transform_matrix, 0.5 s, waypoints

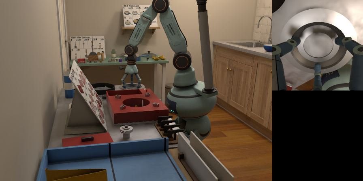R 258 -162 30, 0 0 -100, -99 -17 0, 88, tips 0 -52 147, 45 26 146, -45 26 146. Base. Camera 806 1535 535, -31 -91 -29, -95 32 0
matrix: 0.169 -0.986 -0.003 0.258 -0.986 -0.169 0.003 -0.162 -0.004 0.002 -1.000 0.030; gripper: 0.088; thumb: 0.000 -0.052 0.147; index: 0.045 0.026 0.146; middle: -0.045 0.026 0.146
base: 0.000 0.000 0.000

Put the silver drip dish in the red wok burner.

matrix: 0.169 -0.986 0.000 0.257 -0.986 -0.169 0.002 -0.163 -0.002 -0.001 -1.000 0.025; gripper: 0.106; thumb: 0.000 -0.058 0.147; index: 0.055 0.032 0.146; middle: -0.055 0.032 0.146
